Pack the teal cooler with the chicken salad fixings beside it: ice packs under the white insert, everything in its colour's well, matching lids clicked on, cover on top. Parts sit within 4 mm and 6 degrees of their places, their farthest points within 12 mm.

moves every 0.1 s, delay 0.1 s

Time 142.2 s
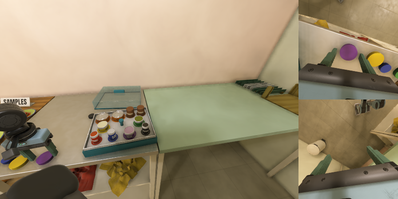C532 R607533231500600501413500549110e607498155 L393612315500600500403500475069e356539249 E530532

L500502500
hold
hold
L500500500500500500478
hold
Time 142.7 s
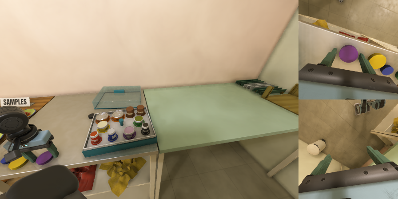C532 R607533231500600501413500549110e606498155 L393614315500600500403500475069e356539249 E530532

hold
hold
hold
L500500500500500500492
L501493500
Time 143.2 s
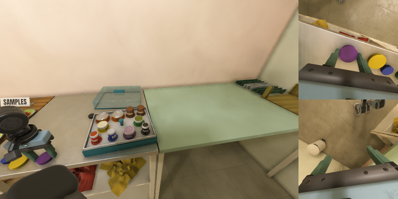C532 R607533231500600501413500549110e606498155 L393614315500600500403500475054e356539249 E530532

L502482500
L508470502
L519461505e500501510
L532461509e501505526
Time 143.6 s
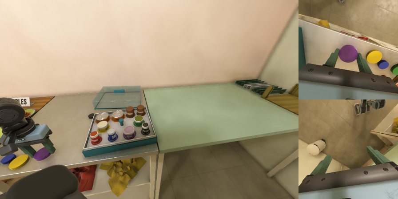C532 R607533231500600501413500549110e607498155 L397602316500600500403500475054e356539250 E530532

L542468512e502505538
L548476513e507506550
L551483514e511509556
L553488515e516513560
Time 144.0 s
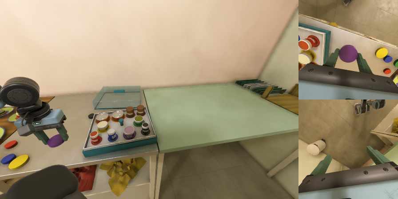C532 R607533231500600501413500549110e607498155 L414591320500600500403500475054e358541264 E530532

L554492515
L553495515
L554496514
L555496514
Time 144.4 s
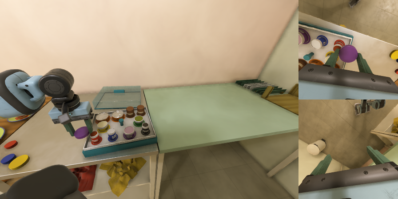C532 R607533231500600501413500549110e607498155 L437588327500600499403500475054e367546290 E530532

L554497515
L554499515
L554501515e548507539
L551506514
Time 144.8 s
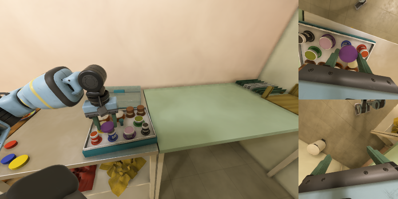C532 R607533231500600501413500549110e607498155 L461587333500600499403500475054e386552312 E530532

L546513512
L534517509
L517516505
L505510502
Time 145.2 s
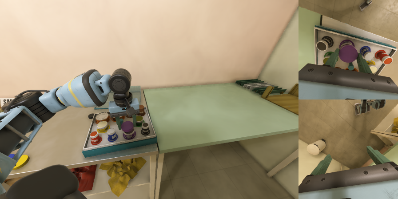C532 R607533231500600501413500549110e606498155 L478593337500600499403499475054e404556323 E530532

L500504500
hold
hold
hold
hold
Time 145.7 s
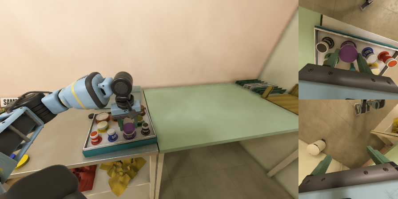C532 R607533231500600501413500549110e607498155 L479595338500600499403500475054e404557324 E530532

L500504501
L500509501
L499510501
L499509500
L500509500
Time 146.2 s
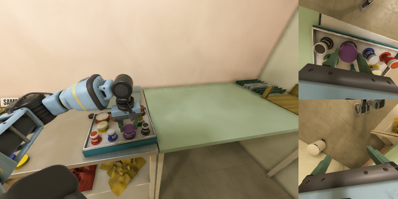C532 R607533231500600501413500549110e607498155 L478597338500600499403500475054e404558323 E530532

L500509500
L500511500
L500514500
hold
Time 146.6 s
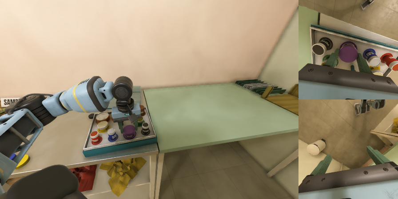C532 R607533231500600501413500549110e607498155 L478599338500600500403500475054e404559324 E530532

hold
L500507500
L500502500
L500501500
hold
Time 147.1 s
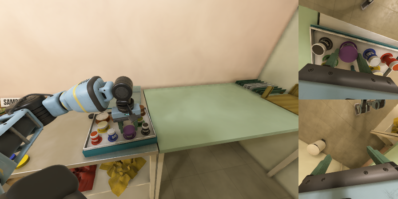C532 R607533231500600501413500549110e607498155 L478599338500600499403500475054e404559323 E530532

hold
hold
L500501499500500500515
hold
hold
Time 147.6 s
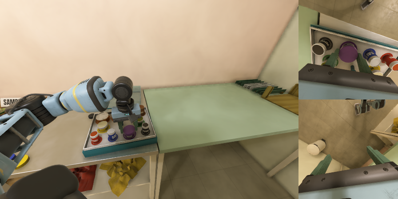C532 R607533231500600501413500549110e607498155 L478599338500600500403500475056e404559323 E530532

hold
L500498500
L500489500
L499477500
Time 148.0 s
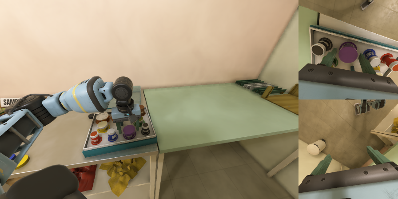C532 R607533231500600501413500549110e607498155 L478598338500600500403500475069e404558323 E530532

L491466499
L479464496e486477494
L465478493e469480484
L454496491e458489474
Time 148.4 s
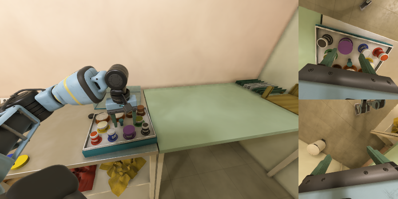C532 R607533231500600501413500549110e606498155 L474586337500600500403500475069e401553322 E530532

L449505490
L447507490
L449507490
L449507489
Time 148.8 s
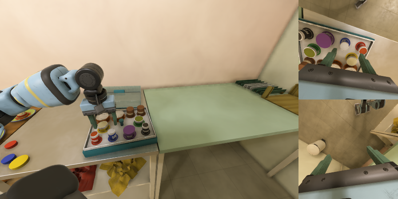C532 R607533231500600501413500549110e607498155 L453586333501600500403501475069e381550308 E530532

L448506490
L448506490
L449507490
L449507490499500501500
